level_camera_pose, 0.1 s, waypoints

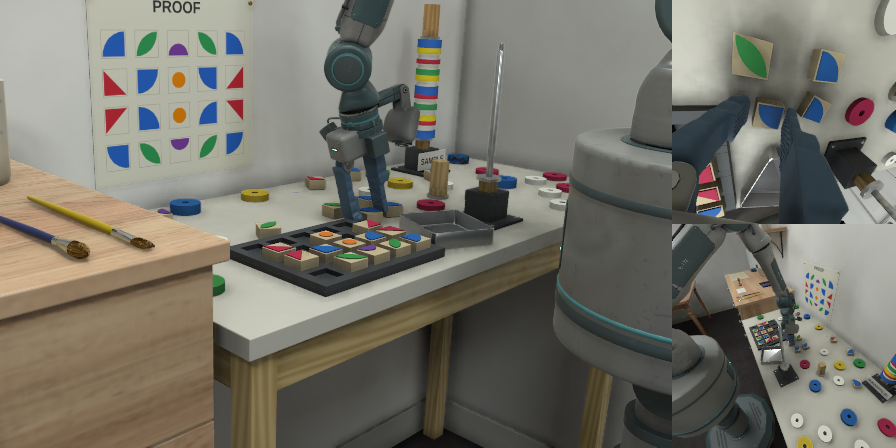R 83 318 1239, 24 96 17, 78 -29 55, 43. Base. Camera 348, 1 28 96, 100 -4 0
R521580560524596517578471555043 B500500500

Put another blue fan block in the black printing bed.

R521579560524596517579471555003 B500499500
